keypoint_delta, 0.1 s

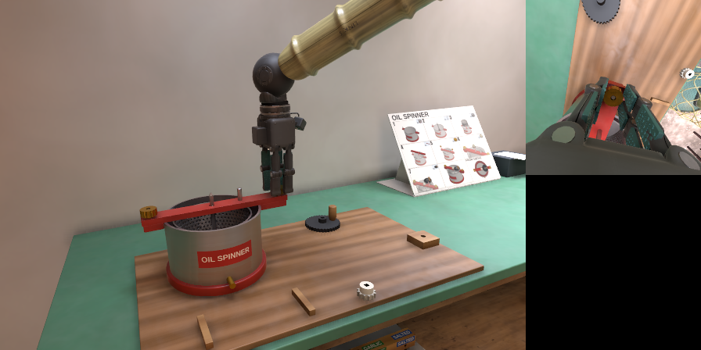R 22 228 720, 0 100 0, 39 0 -92, 29. Camera 410, -1 28 96, 100 5 0

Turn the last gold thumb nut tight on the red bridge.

R500500500504501494498501508
